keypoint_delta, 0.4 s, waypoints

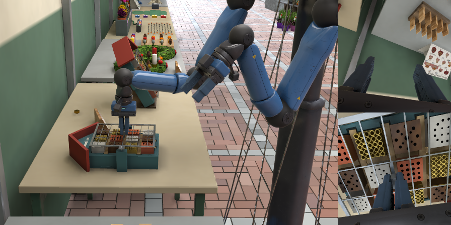R -164 681 1531, 0 100 0, -100 0 -1, 9. L 77 391 1172, -65 71 -27, 38 0 -92, 72. Base. Camera 797, 1 36 93, 100 -2 0

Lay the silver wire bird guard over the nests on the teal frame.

R500510500491500500509500500 L500500501500499500500500500 B500500500
